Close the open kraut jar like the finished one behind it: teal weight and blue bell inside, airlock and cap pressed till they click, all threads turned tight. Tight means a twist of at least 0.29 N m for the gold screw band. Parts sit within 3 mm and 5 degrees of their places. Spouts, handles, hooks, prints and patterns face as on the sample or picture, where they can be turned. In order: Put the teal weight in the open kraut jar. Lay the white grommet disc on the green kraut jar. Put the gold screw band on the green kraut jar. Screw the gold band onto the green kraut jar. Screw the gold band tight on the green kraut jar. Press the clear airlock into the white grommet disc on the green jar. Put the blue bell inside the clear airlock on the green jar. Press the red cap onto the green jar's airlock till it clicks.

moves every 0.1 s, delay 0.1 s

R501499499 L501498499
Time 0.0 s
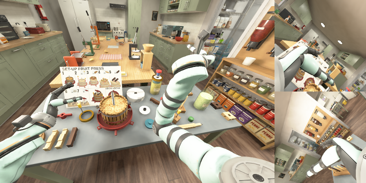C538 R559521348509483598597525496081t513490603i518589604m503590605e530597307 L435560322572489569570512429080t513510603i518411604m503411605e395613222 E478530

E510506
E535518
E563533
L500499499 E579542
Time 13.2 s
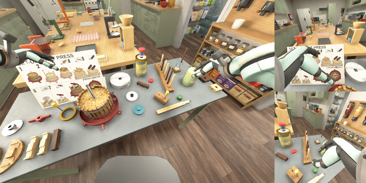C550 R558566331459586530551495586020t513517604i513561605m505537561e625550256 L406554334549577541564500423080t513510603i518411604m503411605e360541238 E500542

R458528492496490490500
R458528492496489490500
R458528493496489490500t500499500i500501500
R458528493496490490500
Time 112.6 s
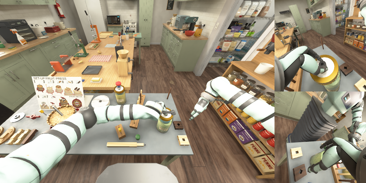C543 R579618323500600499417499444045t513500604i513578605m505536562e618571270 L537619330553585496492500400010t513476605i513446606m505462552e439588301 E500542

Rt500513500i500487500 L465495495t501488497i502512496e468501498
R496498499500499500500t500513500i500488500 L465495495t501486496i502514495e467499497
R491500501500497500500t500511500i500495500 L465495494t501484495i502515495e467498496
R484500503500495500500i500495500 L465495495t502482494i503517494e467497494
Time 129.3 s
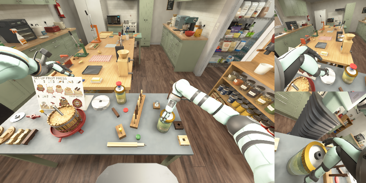C543 R544629330500600499431499428081t513478597i518601597m503601598e597584289 L409560349549577541564500423020t513484604i513438606m505463562e362542251 E500542

L494495500
hold
hold
L501499498
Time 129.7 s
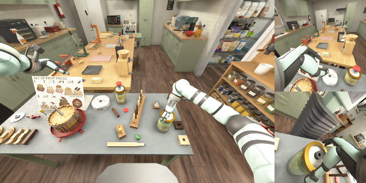C543 R544630330500600499431499428081t513478597i518601597m503601598e597584289 L406559350549577541564500423020t513484604i513438606m505463562e362541251 E500542

hold
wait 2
R502499500
hold
R502498499
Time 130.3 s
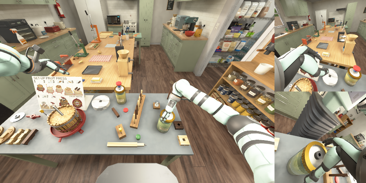C543 R544630331500600499431499428081t513478597i518601597m503601598e597584289 L406559350549577541564500423020t513484604i513438606m505463562e362541251 E500542

hold
hold
L501498498
Rt500505503i500494504m500495504
hold
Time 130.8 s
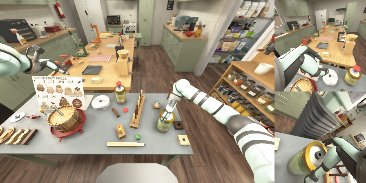C543 R545629331500600499431499428081t513478597i518601597m503601598e597584289 L406559349549577541564500423020t513484604i513438606m505463562e362541251 E500542

Ri500493504m500495503 L501499499
Ri500493504m500494503
Ri500493503m500494503
Rt500501501i500494503m500495503
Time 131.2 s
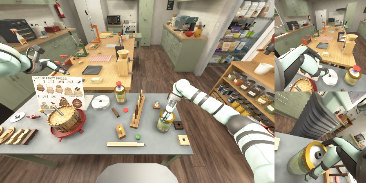C543 R545629330500600499431499428081t513483600i518593603m503593603e597584289 L406559350549577541564500423020t513484604i513438606m505463562e362542251 E500542

Rt500502501i500499501m500495502
Rt500504502m500495501
Rt500506503m500495500
Rm500500501
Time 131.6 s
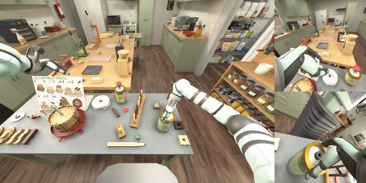C543 R545629331500600499431499428081t513486602i518592603m503589605e597584289 L406559350549577541564500423020t513484604i513438606m505463562e362542251 E500542

Rt500504501i500495502m500499500
Rt500510502i499491503m500496500
Rt500516503i499487504m500492500
Rt500517503i499486504m500492501
R501500499500504500500
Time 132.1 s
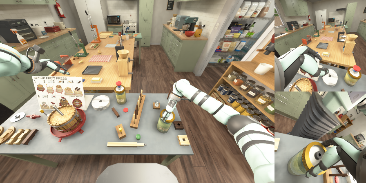C543 R545629331500600499431499428081t513489603i518591603m503589605e597584289 L406559350549577541564500423020t513484604i513438606m505463562e362542251 E500542

R500502499500512500500t500515503
R500502499501521500500i499486504m500492501
R501503499500530500500t499514503
R501503499500537500500
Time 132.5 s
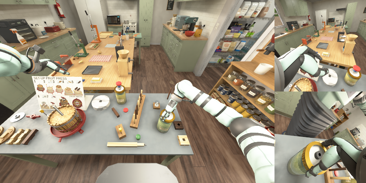C543 R544629331500600500416500445081t514489603i518591603m503589605e601586283 L406559350549577541564500423020t513484604i513438606m505463562e362542251 E500542

R501503499500542500500e518513470
R501503500500545500500
R501503500500545500500
R501503499500545500500e513509472
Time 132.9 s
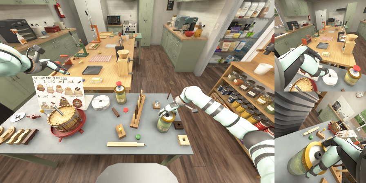C543 R544630331500600500400500506081t513488603i518591604m503589605e609590271 L406559350549577541564500423020t513484604i513438606m505463562e362542252 E500542

R501503499500545500500
R501503500500545500500
R501503499500545500500e498515483
R501503499500546500500
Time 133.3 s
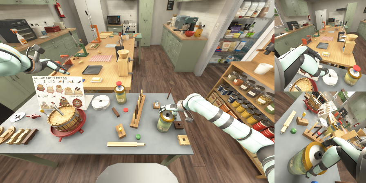C543 R544629331500600500426500567081t513488603i518591604m503589605e611594263 L406559350549577541564500423020t513484604i513438606m505463562e362542252 E500542

R502503499500546500500e483525492
R502503499500546500500
R502503499500545500500
R502503499500543499500
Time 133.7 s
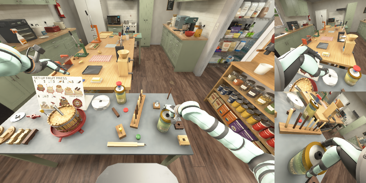C543 R544630331499600500485500599081t513488603i519591604m503589605e602605262 L406559350549577541564500423020t513484604i513438606m505463562e362542252 E500542

R502503499500540499500
R502503499500534499500
R502503499500526500500
R502503498500517500500
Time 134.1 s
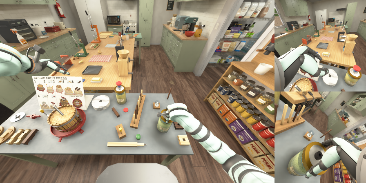C543 R544630331500600501534499594081t513488602i519591604m503588605e589613263 L406559350549577541564500423020t513484604i513438606m505463562e362542252 E500542

hold
hold
hold
R501502498t499508502i499494502m501496501
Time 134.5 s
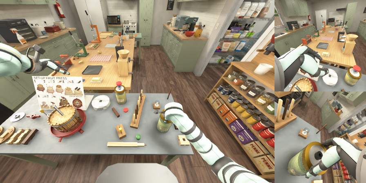C543 R545630331500600501548499588081t514488602i519591604m503588605e582617262 L406559350549577541564500423020t513484604i513438606m505463562e362542251 E500542

R501501499t499500500i500499500m499500500
Rt500499500i500501500m500501500
R501500499t500498500i500501499m500502500
R501499498499498500500t500499500i500502499m500502500
R501499498500494500500t500499499i500503498m500503498
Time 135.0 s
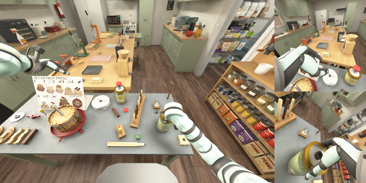C543 R544630331500600501548499588081t513485601i519592603m503590605e582617262 L406559350549577541564500423020t513484604i513438606m505463562e362542251 E500542

R501499499500487500500t500494496i500509494m500508495
R501498499500481500500t498491494i499511493m500511493
R501499499500473501500t497493495i499507495m500508495
R501499499500466501500t500497498i499501499
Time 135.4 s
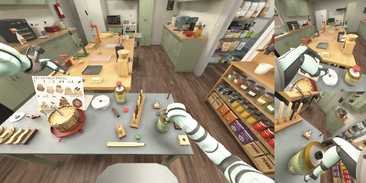C543 R544630331501600500526500597081t513478598i518601597m503599600e594610262 L406559350549577541564500423020t513484604i513438606m505463562e362542251 E500542

R501499498500458501500t501500500
R501499498500452501500
R501498499500450501500t500501500
R501498499500450501500e521471505
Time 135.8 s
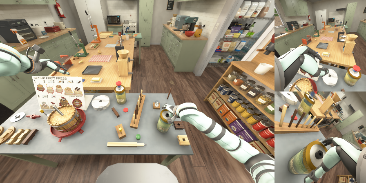C543 R544630331501600500461500592081t513477597i518601597m503601598e610596262 L406559350549577541564500423020t513484604i513438606m505463562e362542251 E500542

R501498499500450501500
R501498500500450501500e502484517
R501498500500450501500
R500498500500450501500
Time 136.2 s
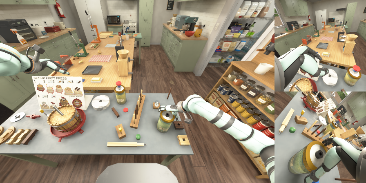C543 R544630331501600500409501540081t513478597i518601597m503601598e612588268 L406559350549577541564500423020t513484604i513438606m505463562e362542251 E500542

R500498499499450501500e481496531
R500498499499451500500
R500498499500455500500
R500498499500461500500
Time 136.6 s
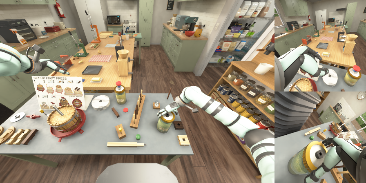C543 R544630330500600500405500468081t513478597i518601597m503601598e603586281 L406559350549577541564500423020t513484604i513438606m505463562e362542251 E500542

R500499499500470500500
R500499499500478499500
R501499499500485499500
R501499499500491500500
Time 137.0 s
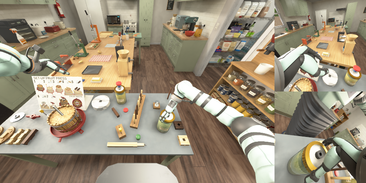C543 R545630330500600500425499434081t513478597i518601597m503601598e599584287 L406559349549577541564500423020t513484604i513438606m505463562e362541251 E500542

R500498499500496500500
hold
hold
Rt500502502i500498502m500497502
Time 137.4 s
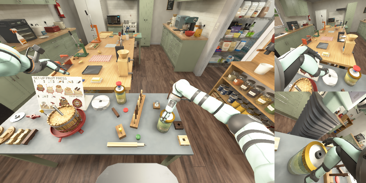C543 R544630331500600499431499428081t513478597i518601597m503601598e597583289 L406559349549577541564500423020t513484604i513438606m505463562e362541251 E500542

Rt500505503i500495503m500495503
Ri500495503m500495503
Ri500494504m500495503
Ri500495503m500496503
Rt500501501i500494503m500496503
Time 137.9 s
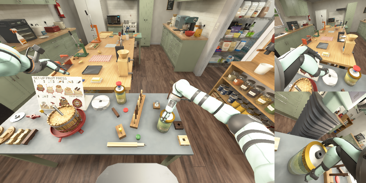C543 R544630331500600499431500428081t513483600i518595601m503595602e597583289 L406559349549577541564500423020t513484604i513438606m505463562e362541251 E500542

Rt500501501i500493503m500495503
Rt500503502i500499501m500494502
R501499499t500504502m500494501
Rt500506503m500495500
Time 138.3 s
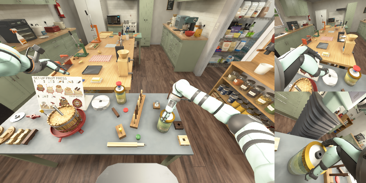C543 R544630331500600499431499428081t512485601i518592603m503590605e597583289 L406559350549577541564500423020t513484604i513438606m505463562e362542251 E500542

Rt500506503m500501500
Rt500506502i500493503m500498501
Rt500512503i500489504m500495501
Rt500518504i500485505m500491501
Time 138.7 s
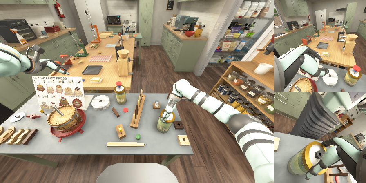C543 R545630331500600499431500428081t512486602i518592603m503590605e597583289 L406559350549577541564500423020t513484604i513438606m505463562e362542251 E500542

R501500499500501500500i499487504m500492501
R501502499500507500500
R501503499500516501500
R501503499500526501500
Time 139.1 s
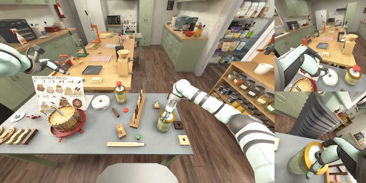C543 R545630331500600500428500431081t513487601i518591603m503589606e598583289 L406559350549577541564500423020t513484604i513438606m505463562e362542251 E500542

R501503499500534500500
R501503499500540500500
R501503499500543500500e519512469
R501503499500545500500
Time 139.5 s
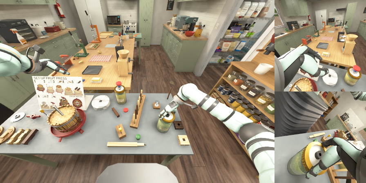C543 R544630331500600500402500480081t512487602i518591604m503588606e607587276 L406559350549577541564500423020t513484604i513438606m505463562e362542251 E500542

R501503500500546500500
R501503499500545500500
R501503499500545500500e508508478
R501503499500545500500
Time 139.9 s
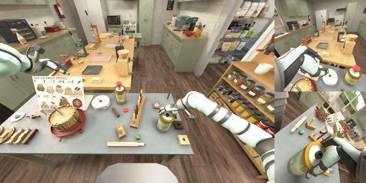C543 R544630331500600500408500539081t512487602i518591604m503588606e612588268 L406559350549577541564500423020t513484604i513438606m505463562e362542252 E500542

R501503499500545500500t502517504e495518486
R501503499500545499500
R501503499500546499500
R501503499500546500500e473531499
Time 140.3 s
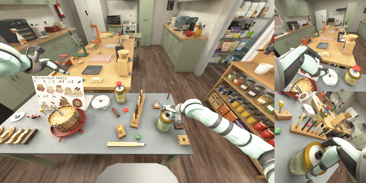C543 R544630331500600500460500592081t512487602i518591604m503588606e609597263 L406559350549577541564500423020t513484604i513438606m505463562e362542252 E500542

R501503499500545500500
R501503499500542499500
R501503499500537499500
R501502499500530500500
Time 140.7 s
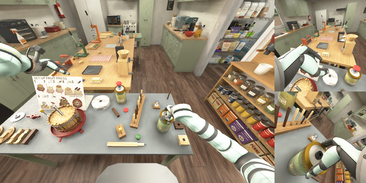C543 R544631331500600501517499599081t513487602i518591604m503588606e597608264 L406559350549577541564500423020t513484604i513438606m505463562e362542252 E500542

R501503498499522500500
R501503498499511499500
hold
R501502498500501500500
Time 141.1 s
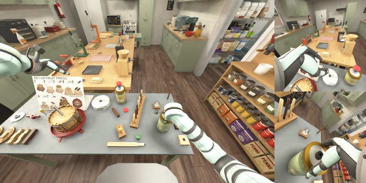C543 R544631331501600501547499588081t513487602i518591604m503588606e584616263 L406559350549577541564500423020t513484604i513438606m505463562e362542251 E500542

hold
Rt500513503i499491503m501495501
Rt500504501i500497501m500498500
R501501499t500499500i500501500m500501500
R501500499t500498500i500501500
Rt500498499i500502499m500502499
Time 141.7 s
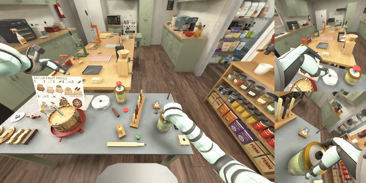C543 R544631331501600501548499588081t513485601i518592603m503589605e584616263 L406559350549577541564500423020t513484604i513438606m505463562e362542251 E500542

R501499498499497501500t500499500m500503499
R500499498500493501500t500497498i500505496m500506496
R500499499500488500500t500491494i500510493m500511493
R501498499500481500500t497493495
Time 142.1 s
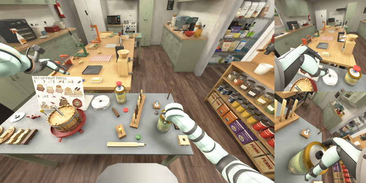C543 R544631331500600500541500591081t513483601i518595601m503593603e586615263 L406559350549577541564500423020t513484604i513438606m505463562e362542251 E500542

R501498499500473500500t497496497i500505497m500506497
R501499499500466500500t500500499i499500500
R501499498500458501500t502501500
R501498498500452501500
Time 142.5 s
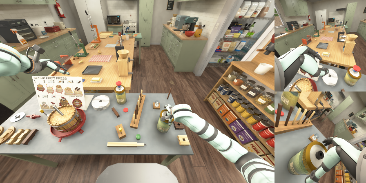C543 R544631331501600500498500600081t511477597i518602597m503601599e600606263 L406559350549577541564500423020t513484604i513438606m505463562e362542251 E500542

R501498499500450501500
R501498499500450501500i500499500
R501498500500450501500e512475511
R501498500500450501500
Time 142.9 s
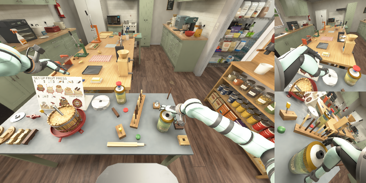C543 R544631330501600500430501572081t513478597i517600597m503601599e613591263 L406559350549577541564500423020t513484604i513438606m505463562e362542251 E500542

R501498500499450501500e493491521
R501497500499450501500
R500497499500450501500
R500498499500450501500
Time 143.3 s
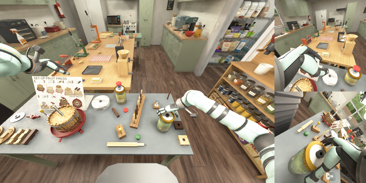C543 R544631331500600500400500504081t513478597i517600597m503601599e611586272 L406559350549577541564500423020t513484604i513438606m505463562e362542251 E500542

R500498500500455500500
R500498500500462500500
R500499499500470500500
R500499499500477499500
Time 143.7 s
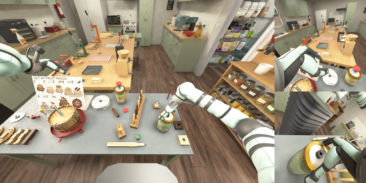C543 R544631330499600500420499440081t513478597i517600597m503601599e600583286 L406559350549577541564500423020t513484604i513438606m505463562e362542251 E500542

R501498499500485499500
R501498499500491500500
R500499498500496500500
hold
